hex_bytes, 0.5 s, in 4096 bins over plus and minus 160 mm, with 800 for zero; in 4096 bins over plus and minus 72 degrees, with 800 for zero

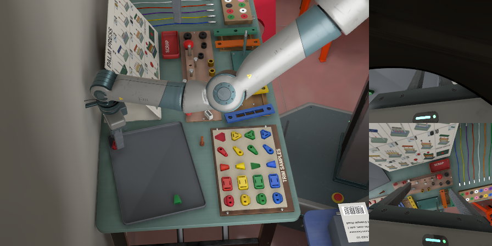R -16 1052 1276, 0 100 0, 32 0 95, 128. L -235 1277 900, 0 100 0, -43 0 90, 38. Camera 2029, -1 80 60, 100 2 0

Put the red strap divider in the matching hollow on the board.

8008008008008008000007FF7F58588088097F2B43
